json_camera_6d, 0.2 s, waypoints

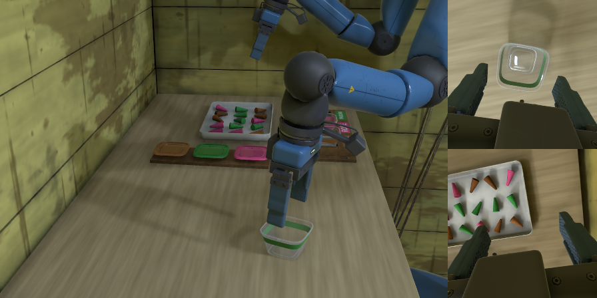R 96 -284 1589, -34 86 39, 11 -38 92, 94. L 107 93 914, -9 90 42, 47 -33 82, 89. Base. Camera 520, -1 -93 -38
{"right": {"position": [0.096, -0.284, 1.589], "rotation": [-0.935, -0.354, -0.029, 0.114, -0.375, 0.920], "gripper": 0.094}, "left": {"position": [0.107, 0.093, 0.914], "rotation": [-0.876, -0.272, 0.398, 0.474, -0.333, 0.815], "gripper": 0.089}, "base": [0.000, 0.000, 0.000]}

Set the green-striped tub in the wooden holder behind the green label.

{"right": {"position": [0.096, -0.284, 1.589], "rotation": [-0.935, -0.354, -0.029, 0.114, -0.375, 0.920], "gripper": 0.094}, "left": {"position": [0.107, 0.110, 0.921], "rotation": [-0.876, -0.272, 0.398, 0.474, -0.333, 0.815], "gripper": 0.089}, "base": [0.000, 0.000, 0.000]}
